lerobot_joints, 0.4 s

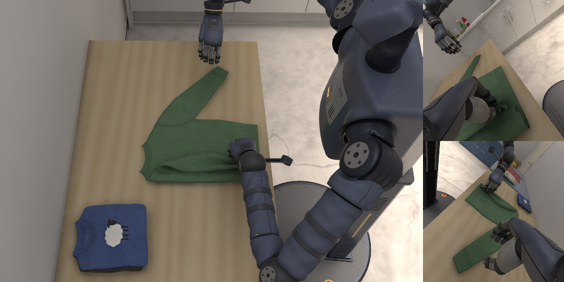R joints 39 70 -44 97 110 -77 -75, 440 -333 132, -1 0 -100, -2 100 0, 40, tips 15 19 124, 21 75 126, 4 74 125, -13 75 121, -28 76 110. L joints 39 42 -79 125 47 -48 -2, 312 6 34, 1 -9 -100, -17 98 -9, 0, tips 16 -38 125, 17 -54 126, 3 -49 126, -12 -47 122, -28 -49 109. Torso joints 731. Base. Camera 407 780 1327, 1 -54 -84, -100 -9 4
{"right_j1.pos": 39.1, "right_j2.pos": 69.5, "right_j3.pos": -44.5, "right_j4.pos": 96.9, "right_j5.pos": 109.5, "right_j6.pos": -77.4, "right_j7.pos": -74.8, "right_grip.pos": 42, "right_thumb_x.pos": 14.9, "right_thumb_y.pos": 19.2, "right_thumb_z.pos": 124.1, "right_index_x.pos": 21.1, "right_index_y.pos": 74.7, "right_index_z.pos": 125.7, "right_middle_x.pos": 4.1, "right_middle_y.pos": 74.3, "right_middle_z.pos": 125.3, "right_ring_x.pos": -12.8, "right_ring_y.pos": 74.6, "right_ring_z.pos": 121.4, "right_little_x.pos": -28.0, "right_little_y.pos": 76.4, "right_little_z.pos": 109.6, "left_j1.pos": 38.6, "left_j2.pos": 41.8, "left_j3.pos": -79.3, "left_j4.pos": 124.6, "left_j5.pos": 46.9, "left_j6.pos": -48.2, "left_j7.pos": -2.0, "left_grip.pos": 0, "left_thumb_x.pos": 16.0, "left_thumb_y.pos": -37.9, "left_thumb_z.pos": 125.1, "left_index_x.pos": 16.6, "left_index_y.pos": -53.6, "left_index_z.pos": 126.2, "left_middle_x.pos": 3.4, "left_middle_y.pos": -49.1, "left_middle_z.pos": 126.4, "left_ring_x.pos": -12.3, "left_ring_y.pos": -47.2, "left_ring_z.pos": 121.8, "left_little_x.pos": -27.9, "left_little_y.pos": -49.4, "left_little_z.pos": 109.2, "t1.pos": 731.2, "forward.pos": 0.0, "left.pos": 0.0, "turn_left.pos": 0.0}

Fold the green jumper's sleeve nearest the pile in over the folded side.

{"right_j1.pos": 39.1, "right_j2.pos": 69.5, "right_j3.pos": -44.5, "right_j4.pos": 96.9, "right_j5.pos": 109.5, "right_j6.pos": -77.4, "right_j7.pos": -74.8, "right_grip.pos": 44, "right_thumb_x.pos": 15.0, "right_thumb_y.pos": 17.1, "right_thumb_z.pos": 124.2, "right_index_x.pos": 21.1, "right_index_y.pos": 76.7, "right_index_z.pos": 125.7, "right_middle_x.pos": 4.1, "right_middle_y.pos": 76.4, "right_middle_z.pos": 125.3, "right_ring_x.pos": -12.8, "right_ring_y.pos": 76.6, "right_ring_z.pos": 121.4, "right_little_x.pos": -27.5, "right_little_y.pos": 78.5, "right_little_z.pos": 109.6, "left_j1.pos": 38.7, "left_j2.pos": 42.1, "left_j3.pos": -79.9, "left_j4.pos": 124.2, "left_j5.pos": 47.6, "left_j6.pos": -47.5, "left_j7.pos": -3.4, "left_grip.pos": 1, "left_thumb_x.pos": 18.6, "left_thumb_y.pos": -66.4, "left_thumb_z.pos": 112.3, "left_index_x.pos": 19.2, "left_index_y.pos": -35.5, "left_index_z.pos": 119.3, "left_middle_x.pos": 4.8, "left_middle_y.pos": -39.4, "left_middle_z.pos": 121.9, "left_ring_x.pos": -12.3, "left_ring_y.pos": -47.8, "left_ring_z.pos": 121.8, "left_little_x.pos": -27.8, "left_little_y.pos": -50.2, "left_little_z.pos": 109.2, "t1.pos": 731.2, "forward.pos": 0.0, "left.pos": 0.0, "turn_left.pos": 0.0}
